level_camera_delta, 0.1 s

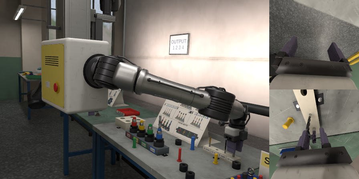R 473 388 1003, 0 100 0, 88 0 48, 33. L -285 340 1414, 0 100 0, 62 0 -79, 94. Base. Camera 458, 0 13 99, 100 -4 0

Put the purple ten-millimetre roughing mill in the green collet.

R500500500500500500467 L500500500 B500500500
